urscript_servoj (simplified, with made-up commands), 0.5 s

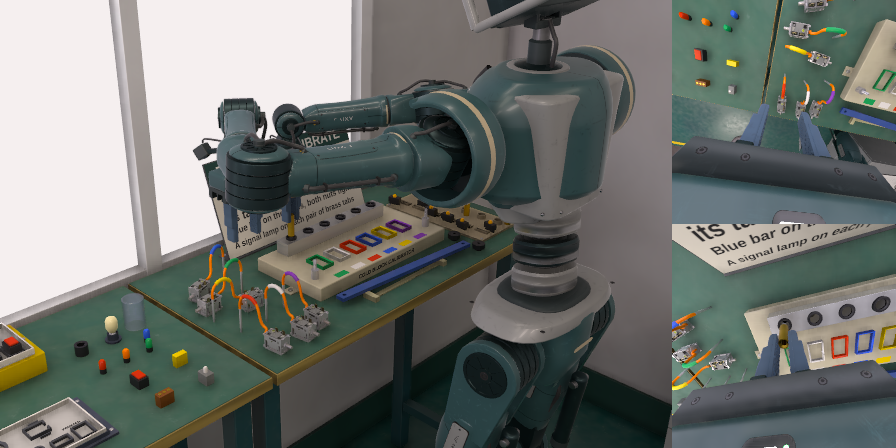R joints 77 -16 -83 38 -106 86 -126, 527 107 113, 0 0 -100, 0 -100 0, 14. L joints 114 79 -113 119 -87 88 -141, 370 361 214, 0 1 -100, 1 -100 -1, 42. Torso joints 498. Base. Camera -692 1211 849, 64 -65 -42, -71 -70 0
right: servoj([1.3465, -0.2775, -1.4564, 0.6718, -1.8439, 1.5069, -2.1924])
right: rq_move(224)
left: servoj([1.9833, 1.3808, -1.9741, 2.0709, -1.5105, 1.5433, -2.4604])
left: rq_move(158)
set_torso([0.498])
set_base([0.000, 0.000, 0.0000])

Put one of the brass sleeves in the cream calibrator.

right: servoj([1.3273, -0.2840, -1.4720, 0.6526, -1.8539, 1.4876, -2.1998])
right: rq_move(238)
left: servoj([1.9836, 1.3809, -1.9740, 2.0719, -1.5105, 1.5437, -2.4596])
